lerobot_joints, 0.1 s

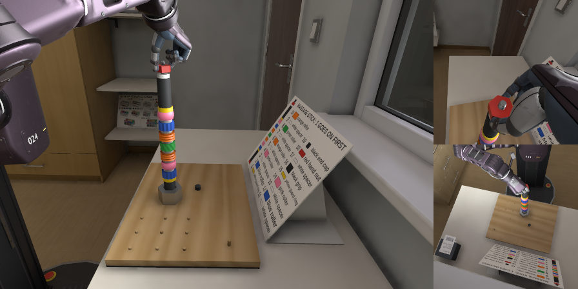R joints 126 44 -95 99 129 -64 24, 438 -35 391, -29 31 -91, 75 66 -1, 18, tips 12 17 104, 13 59 105, 6 36 62, -9 33 55, -18 33 50. Torso joints 536. Base. Camera 450 -653 472, 17 90 -41, 98 -17 2
{"j1.pos": 125.7, "j2.pos": 43.9, "j3.pos": -94.7, "j4.pos": 98.7, "j5.pos": 128.8, "j6.pos": -63.9, "j7.pos": 23.7, "grip.pos": 22, "thumb_x.pos": 11.9, "thumb_y.pos": 17.3, "thumb_z.pos": 104.2, "index_x.pos": 12.6, "index_y.pos": 58.9, "index_z.pos": 105.2, "middle_x.pos": 5.7, "middle_y.pos": 36.3, "middle_z.pos": 61.8, "ring_x.pos": -8.8, "ring_y.pos": 33.5, "ring_z.pos": 55.3, "little_x.pos": -18.2, "little_y.pos": 33.1, "little_z.pos": 50.1, "t1.pos": 535.9, "forward.pos": 0.0, "left.pos": 0.0, "turn_left.pos": 0.0}

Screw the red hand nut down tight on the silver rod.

{"j1.pos": 140.5, "j2.pos": 44.6, "j3.pos": -106.6, "j4.pos": 113.0, "j5.pos": 109.6, "j6.pos": -56.6, "j7.pos": 67.6, "grip.pos": 2, "thumb_x.pos": 13.8, "thumb_y.pos": 31.5, "thumb_z.pos": 101.5, "index_x.pos": 14.4, "index_y.pos": 45.5, "index_z.pos": 101.7, "middle_x.pos": 5.7, "middle_y.pos": 36.3, "middle_z.pos": 58.9, "ring_x.pos": -8.8, "ring_y.pos": 33.5, "ring_z.pos": 52.3, "little_x.pos": -17.4, "little_y.pos": 33.1, "little_z.pos": 48.2, "t1.pos": 536.0, "forward.pos": 0.1, "left.pos": 0.0, "turn_left.pos": 0.0}
